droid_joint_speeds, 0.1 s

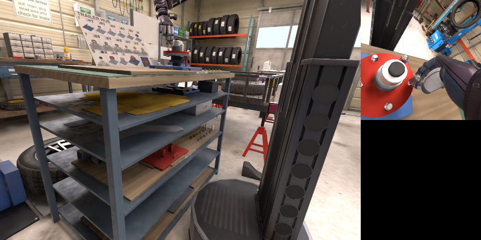R joints 72 29 -107 61 128 -69 -112, 467 -114 999, 0 0 -100, -64 77 1, 11, tips 12 26 104, 20 52 105, 6 48 105, -8 36 47, -18 35 43. Torso joints 894. Base. Camera 131 707 891, 28 -91 -30, -95 -31 5

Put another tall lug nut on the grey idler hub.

[-0.02, -0.01, 0.01, -0.01, -0.01, 0.01, 0.00, 1.00, 0.000, 0.000, 0.000, 0.000, 0.000, 0.000, 0.000, 0.000, 0.000, 0.000, 0.000, 0.000, 0.000, 0.000, 0.000, 0.000, 0.000, 0.000, 0.00]
